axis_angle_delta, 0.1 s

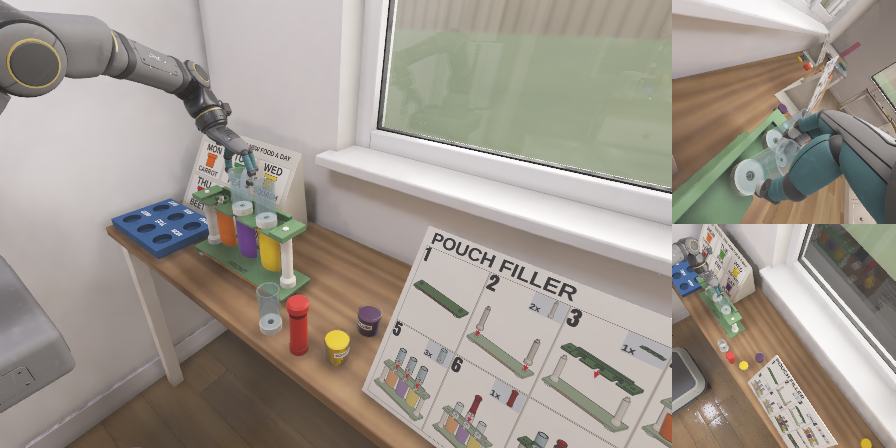R 566 -2 241, 0 0 -100, 8 -100 0, 44, tips 13 9 105, 17 66 105, 3 65 105. Base. Camera 146 -572 532, 70 51 -51, 61 -79 4

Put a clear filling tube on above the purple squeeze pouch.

position: 0.0 0.3 0.1; rotation: 0.00 0.00 1.00 34.0; gripper: 5.4; thumb: 0.0 -0.3 0.0; index: 0.0 0.6 0.0; middle: 0.0 0.7 0.0
base: 0.0 0.0 0.0
